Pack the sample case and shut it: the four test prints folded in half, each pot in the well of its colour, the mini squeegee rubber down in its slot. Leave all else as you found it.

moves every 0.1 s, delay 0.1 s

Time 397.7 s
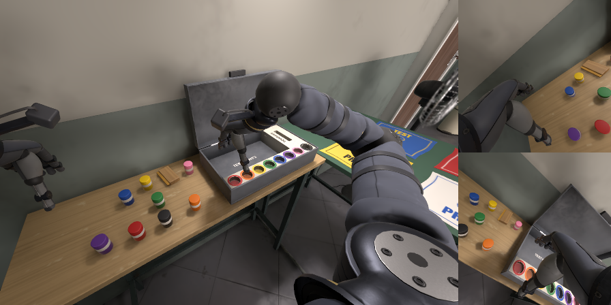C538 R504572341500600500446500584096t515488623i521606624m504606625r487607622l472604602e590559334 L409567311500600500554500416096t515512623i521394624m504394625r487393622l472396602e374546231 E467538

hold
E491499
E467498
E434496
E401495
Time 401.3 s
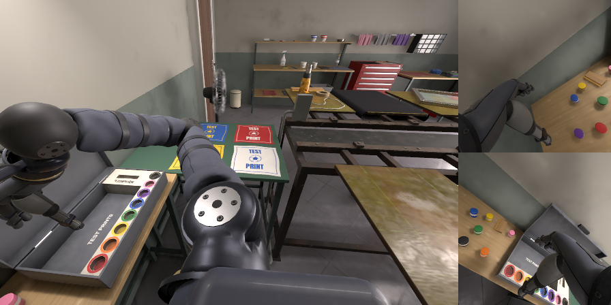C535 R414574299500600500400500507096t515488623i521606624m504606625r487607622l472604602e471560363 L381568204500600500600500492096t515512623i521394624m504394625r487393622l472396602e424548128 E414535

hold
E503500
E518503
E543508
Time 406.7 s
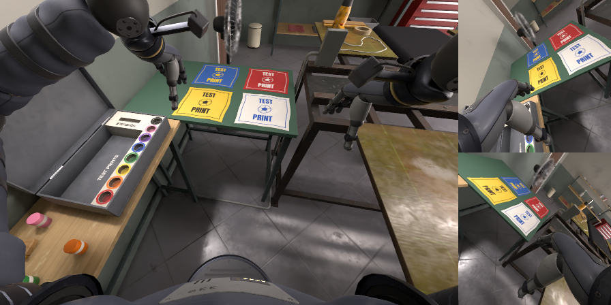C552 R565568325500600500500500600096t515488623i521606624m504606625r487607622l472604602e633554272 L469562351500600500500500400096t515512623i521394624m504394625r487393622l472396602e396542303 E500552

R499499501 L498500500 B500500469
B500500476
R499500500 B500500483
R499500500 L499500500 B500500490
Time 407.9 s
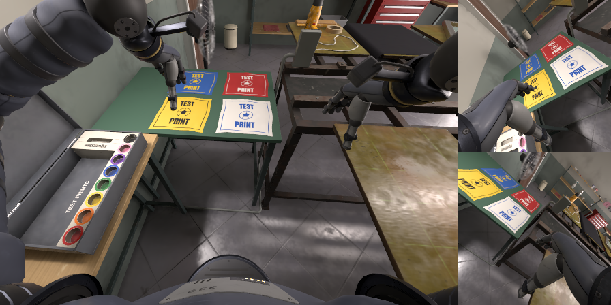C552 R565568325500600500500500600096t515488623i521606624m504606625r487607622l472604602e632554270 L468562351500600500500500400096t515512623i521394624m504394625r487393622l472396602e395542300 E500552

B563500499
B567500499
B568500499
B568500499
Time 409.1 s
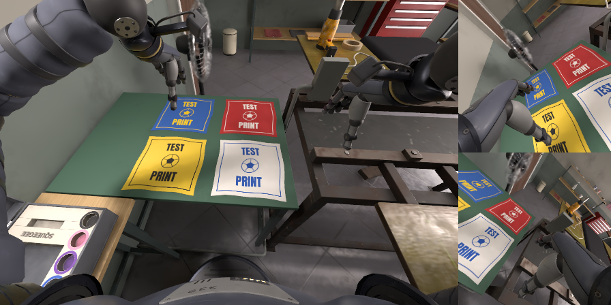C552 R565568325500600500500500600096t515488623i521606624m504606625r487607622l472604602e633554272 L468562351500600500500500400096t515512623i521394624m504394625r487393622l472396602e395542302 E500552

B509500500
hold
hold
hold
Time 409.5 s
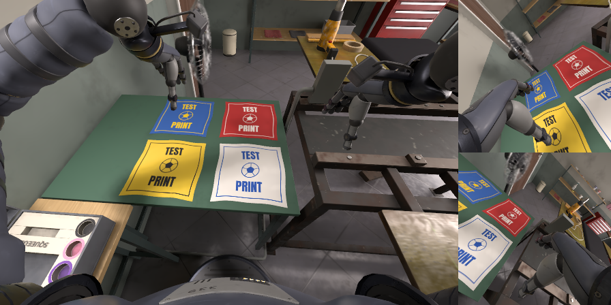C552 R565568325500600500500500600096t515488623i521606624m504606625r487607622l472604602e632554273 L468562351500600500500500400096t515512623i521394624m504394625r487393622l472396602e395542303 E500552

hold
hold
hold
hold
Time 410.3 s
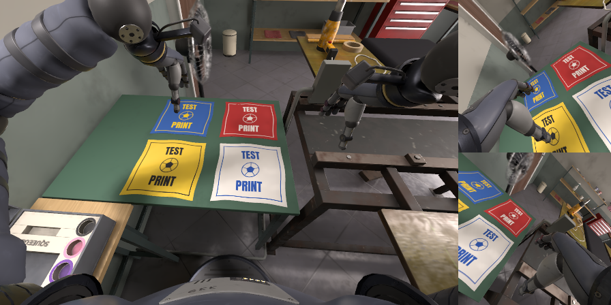C552 R563570326500600500498500600090t515494624i521599626m504600625r488600622l472600605e632555274 L471565350500600500497500400090t515506624i521401626m504400625r488400622l472400605e396542303 E500552

R483518510500496500500t500512500i500489500m500488500r500488500l501495503 L525523490500509500500t500488500i500511500m500512500r500512500l501505503
R481521511500495500500t500513500i500488500m500488500r500488500l501488503 L528527488500510500500t500487500i500512500m500512500r500512500l501512503
R480522511501494500500t500514500i500488500m500488500r500488500l501490503 L530528487500510500500t500487500i500512500m500512500r500512500l500511503
R480523511501494500500t500504500i500499500m500499500r500495500l500492501 L530529487500511500500t500494500i500509500m500506500r500505500l500512501
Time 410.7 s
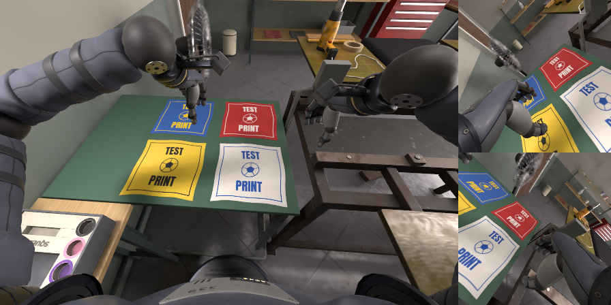C552 R556578330500600500492500600060t515509624i521584626m504585625r488585622l473588610e629559279 L482575346500600500483500401060t515491624i521416626m504415625r488415622l473412610e400547307 E500552

R481525511500494500500t501515498i500494499m500497499r500496500l499496499 L528531488500512499500t500497500i500505500m500505500r500505500l499505499
R483528510500494500500t500502500i500496500m500495500r500496500l499501498 L525533490500511499500t500498500i500503500m500504500r500503500e510517505
R486532507t500502500m500495500l499498498 L519537492500507500500t500492499i500504499m500503499r500503500e509516504
R490537505t499498500i500500501m500499500r500498500l500500499 L514539494500503500500t500498500i500501500m500502500
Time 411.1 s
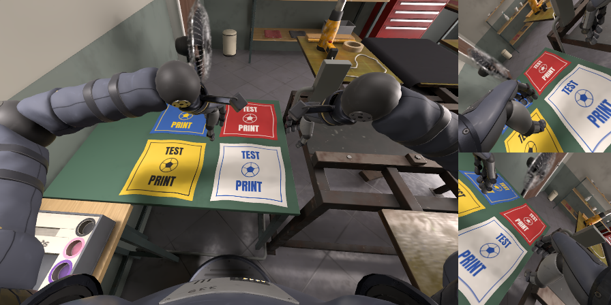C552 R547591335500600500483500598044t515518624i521577625m504578625r488578622l473581609e624567284 L494591341500600500467500406045t515483624i521424625m504423625r488422622l472421610e406556310 E500552

R495540503t500512498i500494499m500499499l500498500 L507541497t500492499i500505499m500503499
R499541500t500499500i500499500m500499500 L502542499t500502500i500499500m500500501
R500537499e503511489 L499537500
R500531500 L499530500
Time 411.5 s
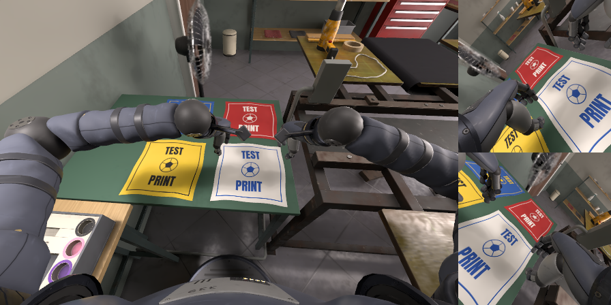C552 R546608336500600500483500598041t515520624i521575625m504577625r488577622l473580609e624574281 L496608340500600500466500406042t515481624i521425625m504423626r488422622l472420609e407566309 E500552

R500522500 L499523500
R500516499 L500517500
R501508500 L500508500
hold
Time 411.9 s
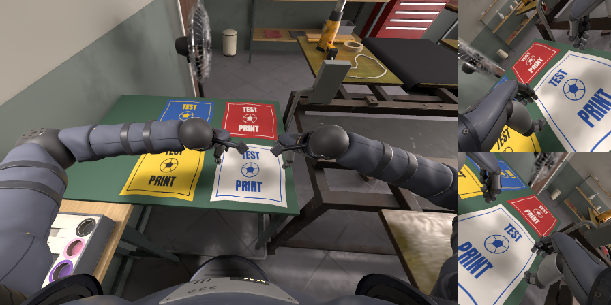C552 R546616336500600500483500599044t515517624i521576626m504577625r488577622l473580609e624577279 L496616340500600500466500406044t515483624i521424625m504423626r488422622l472420609e406570308 E500552

L500500499
hold
R499501500 L500501500
R499505500 L500505500
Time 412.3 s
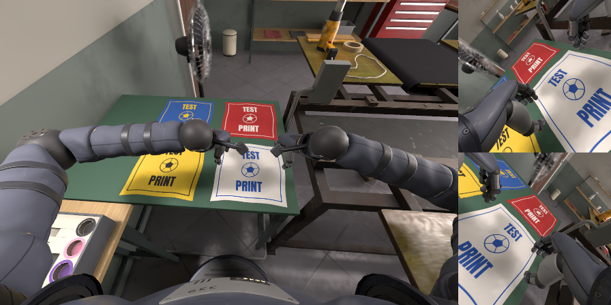C552 R546616336500600500483500599044t515517624i521576626m504577625r488577622l473580609e624577279 L496616340500600500466500406044t515483624i521424625m504423626r488422622l472420609e406570308 E500552

R500511499 L500510500
R500517499 L500517500501500500500
R500523500501500500500 L500523500
R500530500 L500530499e499512496
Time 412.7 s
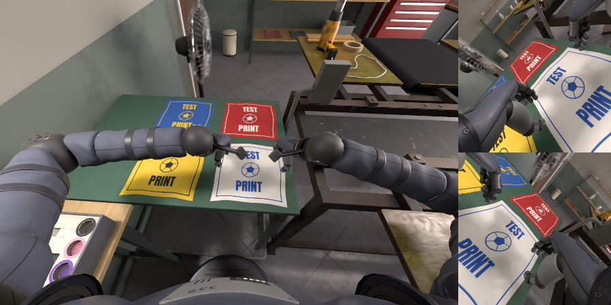C552 R546623336500600501483499599044t515517624i521576626m504577625r488577622l473580609e624580277 L496623340500600501466501406044t515483624i521424625m504423626r488422622l472420609e407574307 E500552

R500534500501500501500 L500533500501500499500
R500529500 L500529500
R500520500501500500500 L499521500
R500512499 L499512500
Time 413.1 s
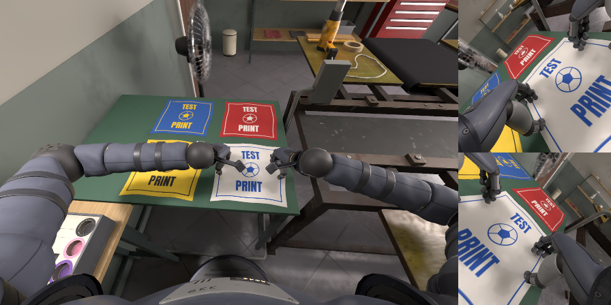C552 R546635336500600502483498598044t515517624i521576626m504577625r488577622l473580609e623584274 L496635340501600501466502406044t515483624i521424625m504423626r488422622l472420609e407580304 E500552

R500507499 L500507499
Lt500500501
Rt501499501 L500507500m500501500
Lt500501501
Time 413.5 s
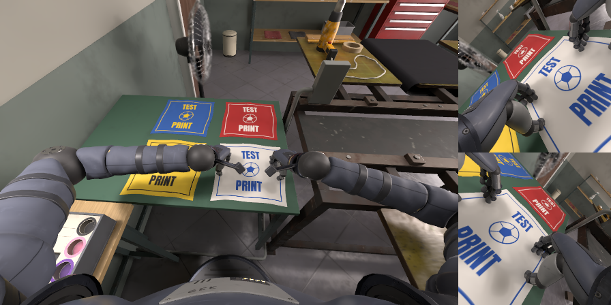C552 R546636336500600502483498598043t514518624i521576626m504577625r488577622l473580609e623585275 L496635340501600502466502406044t514482624i521424625m504423626r488422622l472420609e407580305 E500552

hold
Rt501498501 Lt501502501
R500504501 L499505500
R500502501t501503501i500495500m500496500r500496500l500497500 L499503500t501497500i500503500m500505499r500504500l500503500
R501502500t501504500i500494500m500495500r500495500l500496500 Lt501496500i500504501m500506500r500505500l500504500
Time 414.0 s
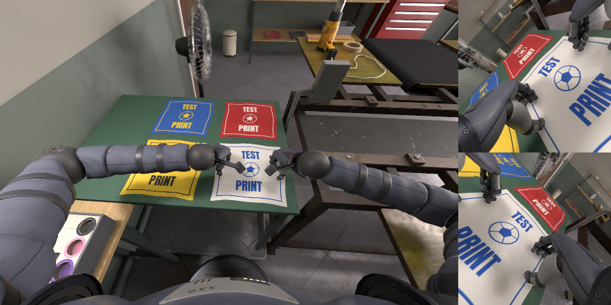C552 R546635336500600502483498598043t514518625i521575626m504576625r488577622l473579609e623585275 L496635340501600501466501406043t514482625i521424625m504424625r488423622l472421609e407580305 E500552

Rt501505500m500495500r500495500l500496500 Lt501495500r500505500l500504500
Rt500506500i500494500m500495500r500495500l500496500 Li500505500m500505500r500505500l500504500
R500502501i500494500m500495500r500495500l500496500 Lt501495500i500507500m500505500r500505500l500504500
Rt500506500i500494500m500495500r500495500l500496500 Lt501495500i500507500m500505500r500505500l500504500
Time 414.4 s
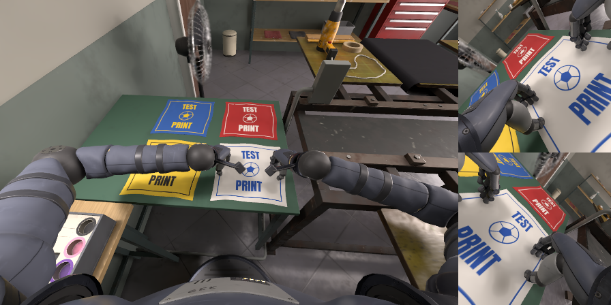C552 R546635336500600502483498598033t514520625i521567626m504570625r488570622l472573609e623585275 L496635340501600501466501406034t514480625i521431626m504431625r488430622l472426609e407580305 E500552

Rt501507499i500494500m500495500r500495500l500495500 Lt501494500i500506500m500505500r500505500l500505500
Rt501503499i500494500m500495500r500495500l500495500 Lt501497500i500507500m500505500r500505500l500505500
Ri500494500m500495500r500495500l500495500 Lt501498500i500506500m500506500r500505500l500505500
Ri500494499m500495500r500494500l500495500 Li500506500m500505500r500505500l500506500
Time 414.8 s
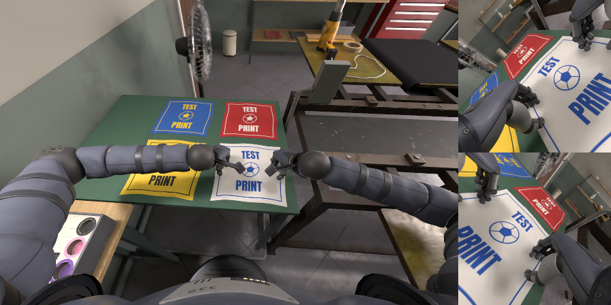C552 R546635336500600502483498598027t514520625i521561626m504564625r488564622l472568609e623585275 L496635340501600501466501406028t514480625i521438626m504436626r488435622l472432609e407580305 E500552

Ri500494500m500495500r500495500l500495500 Li500507500m500506500r500505500l500506500
Rt500503500i500494500m500495500r500494500l500494500 Li500507500m500506500r500505500l501506500
Ri500495500m500495500r500494500l500494500 Li500507499m500506499r500505500l501506500
Ri500494499m500495500r500494500l500494500 Li500508498m500506499r500505500l500506500
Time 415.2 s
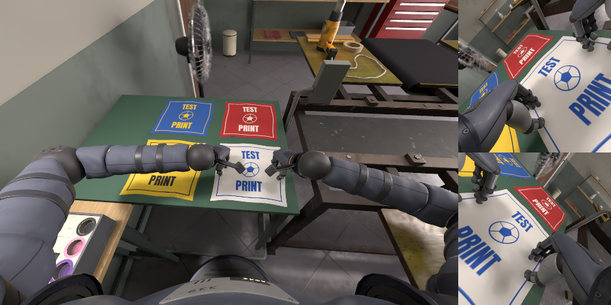C552 R546635336500600502483498598021t515519625i521553626m504557625r488557622l472561609e623585275 L496635340501600501466502406021t514481625i521446626m504443626r488442622l473440610e407580305 E500552

Ri500494499m500495500r500494500l500494500 Li500507498m500506499r500505500l500506500
Rm500495500r500494500l500494500 Li500504499m500505500r500505500l500506500
Ri500497499m500495500r500494500l501494500 Lm500504500r500506500l500506500
Rm500495500l501494500 Li500501500m500504500r500506500l500506500
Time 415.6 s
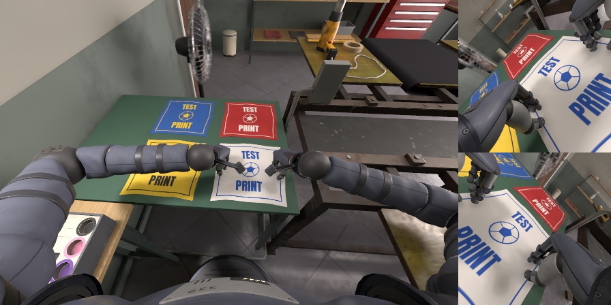C552 R546635336500600502483498598015t514520625i521548625m504552625r487550622l472554610e623585275 L496635340501600501466501406014t514480625i521453624m504449625r488447622l472446610e407580305 E500552

Rt501506500i500501501m500497500 Lt501486498m500501499
Rt502520496i499495498m500497498 Lt503471493i499509497m501505498
Rt503535490i498486494m500494496 Lt504458485i498516492m501508495
Rt505543483i497481490m501490495 Lt505462484i498516492m501509496
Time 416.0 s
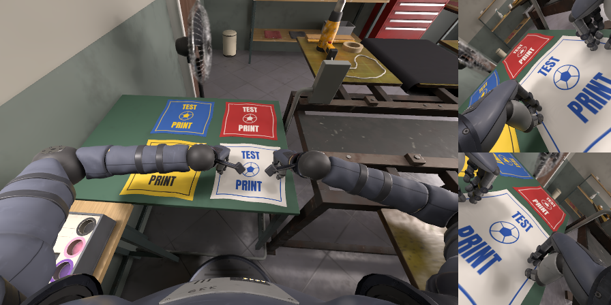C552 R546635336500600502483498598001t515529624i520544623m504547624r488547622l473549610e623585275 L496635340501600501466501406000t515466623i521456623m504453624r488453622l472451610e407580305 E500552

Rt500500502i501504502m500500502 Lt500505502i500497501m499499502
Rt501501502 Lt502493499i500503499m500500501
Rt501502502 Lt504479493i499511495m500503499
Rt500505501 Lt505467484i498518490m501507496
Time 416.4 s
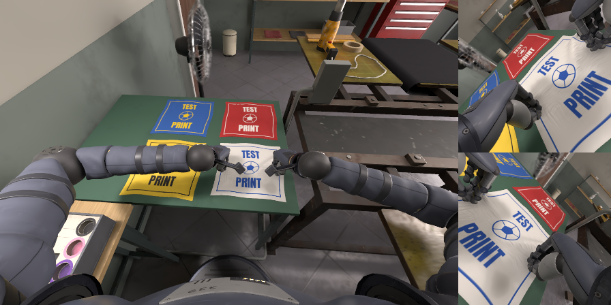C552 R546635336500600502483498598000t514537624i521548625m504546625r488547622l473549610e623585275 L496636340501600501466502406000t514462623i521454624m505456624r488453622l472451610e407580305 E500552

hold
R500501501t501506500 L500500501
R500501501t501508499 Li498519490
hold
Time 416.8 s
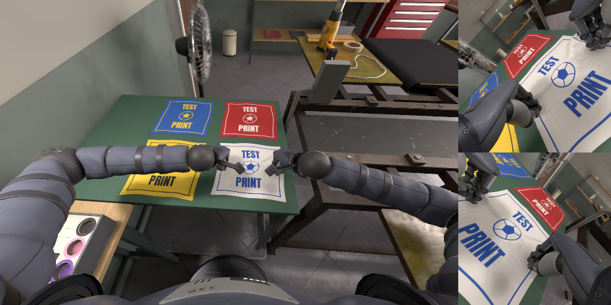C552 R546635336500600502483498598000t514538626i522549625m504547626r488547622l473549610e623585275 L496635340501600502466502406000t513458622i521453624m503456624r488453622l472451610e407580305 E500552

Rt501511496i499496498m500498498
Rt503524490i498489495m501494496 Lt506472485
Rt505536481i497482491m501490494 Li497519490
Rt506537479i497480490m501490494
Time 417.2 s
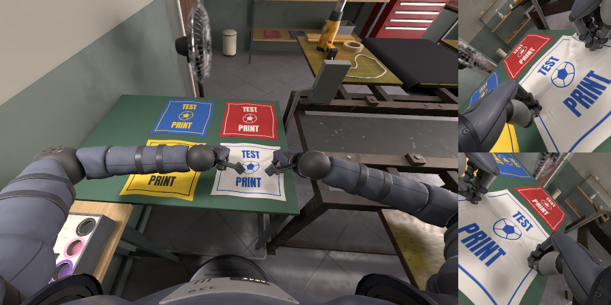C552 R546635336500600502483498598000t514542624i521549625m504547625r488547622l473549610e623585275 L496635340501600501466502406000t513457622i521453624m503456624r488453622l472451610e407580304 E500552

Rt506535480
Rt505532482
Rt505532482
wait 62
R500502501 L500502501
R500503501t505531483i496480491 Lt505473487
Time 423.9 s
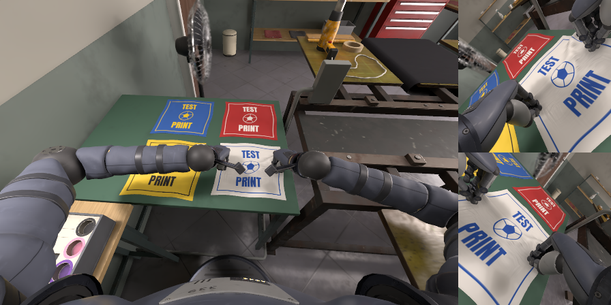C552 R546635336500600502483498598000t515546623i522550626m505547625r488547622l473549610e623585274 L496636340501600502466502406000t514457622i521453624m503456624r488453622l472451610e407580304 E500552

Rt503518490i498490495m500500498r499507501l498506501 L500502501t504484493i499507496m501499499r499493501l499495501
R500503501t501492499i499509500m499515501r499521502l497518501 Lt502507501i501487501m500482502r499482502l498481501
Rt501477501i499525500m499526501r499530501l499526500 Lt501524503i501472502m499474502r500475501l499475500
Rt501472501i499528499m499526501r500519499l501520499 Lt501527503i499471501m500470502r500476500l501479499
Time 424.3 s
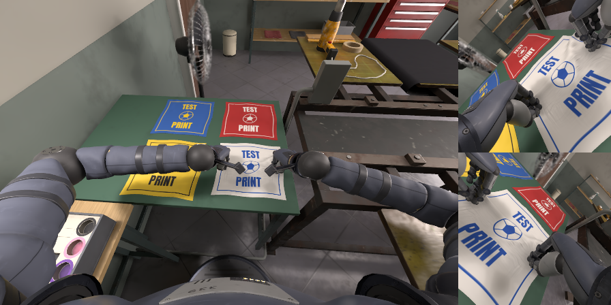C552 R546636336499600502483498598002t515539623i522554625m504558625r486565624l470565611e623585275 L496636340501600502466502406003t515463623i522446624m503444624r487437623l470435611e407580305 E500552

Ri499522499m500519500r501507498 L500502502i498474501m501476501r501486498
Rt500481501i499516499m500513500r501504498l502507499 Lt501517500i497481498m502481499r501491498l502493499
Rt499484501i500504500 Lt501515500i498490498m502485499r500498499
Rt499484501i500500501m500501500 Lt501515500i499492499
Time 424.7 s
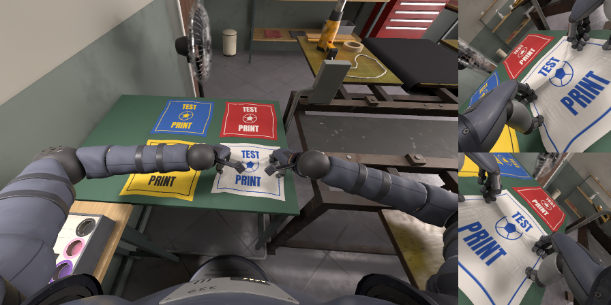C552 R546636337499600502483498598039t516524623i521579624m504578625r487575622l472577609e623585275 L496635340501600502466502406041t515476623i520422624m505420624r488422621l472423609e407580304 E500552

Rt499484501l500501500 Lt501515501i500497501m500499501r500501500
Rt499486501 Lt500497500i501503501m499500501l500499500
Rt499487501m500498500 Lt501482498i501511501m499506501
Lt502468492i501517498m499509499
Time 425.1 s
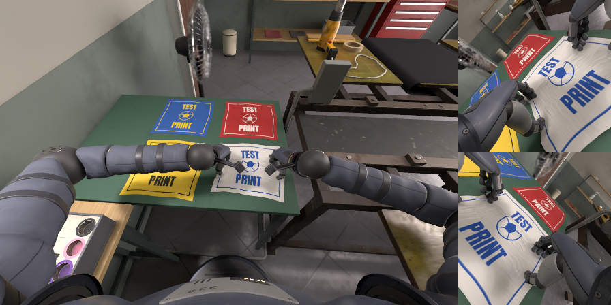C552 R546635337499600502483498598045t515517624i521577625m504578625r487577621l473580609e623585275 L496635341501600502466502406049t515481623i520419625m505415625r488423621l473421609e407580304 E500552

R501504498t500501500i500498500r500495500l500495500 Lt503465489i500518498m500511499
Rt501510499i500495500m500499500 Lt502480493i500513498m500510499r500503500l500503500
Rt501517498i500492499m500497500 Lt498529507i500491502m500504501r500500501l499500500
Rt500502500i500499500m500499500r500499500l500499500 Li501487503r500499500l500499500
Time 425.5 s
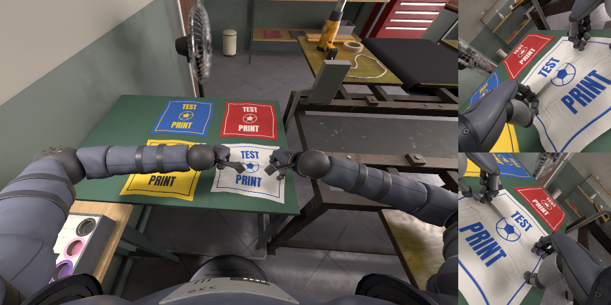C552 R546635336500600502483498598040t515518624i521573625m504576625r487573621l473575609e623585275 L496636341501600502466502406008t517453617i521435623m504423624r488425622l473422609e407580305 E500552

Rt501507500i500498500m500498500r500497500l500497500 Lm500501501
Rt501507499i500498500m500497500r500496500l500496500 Li500493501m500502501r500498500
Rt500506500i500498500m500498500 Lt500510501i500494500
Rt500505500l500497500 Lt500510501i500493500
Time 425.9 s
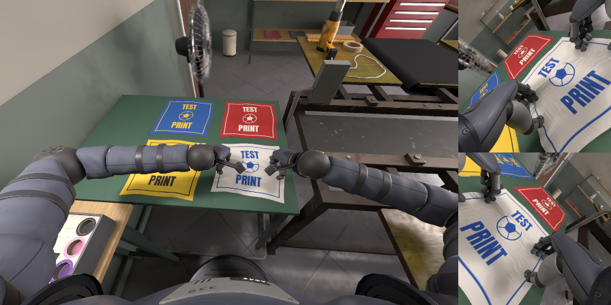C552 R546635336500600501483499598036t515520624i521570625m504572625r487569621l472571609e623585275 L496635341501600502466503406038t515478624i521426625m504423626r488423622l473420609e407580305 E500552

Rt500504500m500499500r500498500 Lt500510501
Rt500503500l500498500 Lt500508501i500494500
Lt500507500m500503499
Rt500503500r500499500
Rt500502500l500499500
hold
Lt500505501
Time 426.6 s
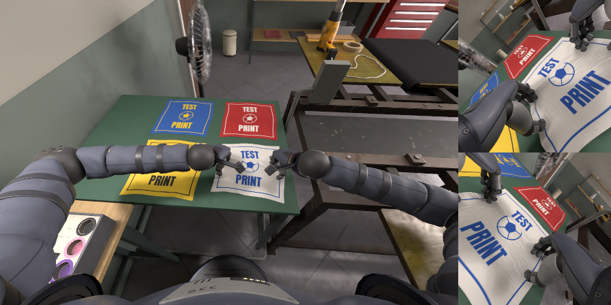C552 R546635336500600501483498598036t515519624i521570625m504572625r487567621l472568609e623585275 L496635341501600502466502406047t515485624i521423625m504422625r488423622l473420609e407580305 E500552

R501501501500500500500i500501500 L499501500498500501500m500504500
R501498501499500500500 L499498500t500504501
R500495502 L499496501
R500494501 L500494500t500503499i499491500m500496499r500494500l500494500
R500495499t500494501i500506501m500506501r500507502l500507501 Lt500510499i499481499m500484499r500485500l500486498
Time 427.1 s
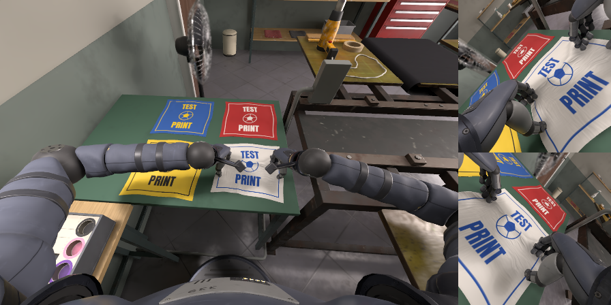C552 R546634336499600500483500599035t515521624i521571625m504572625r487567621l472568609e623584275 L496634340500600500466500406051t515489625i521420625m504425626r488422622l473420609e407579305 E500552

R500498499500500499500t500483501i500518501m500518501r500520502l499519500 L500498500t500516500i499477499m500476500r500481500l500482496
Rt500476500i500525500m500520501r500527501l499527497 L500500500t500514500i500488500m500482500r500485499
R500500501t500480499i500521499m500520499l500520496 Li501498500
Ri500511499m500512499r500514498l502510497 Lr500497500
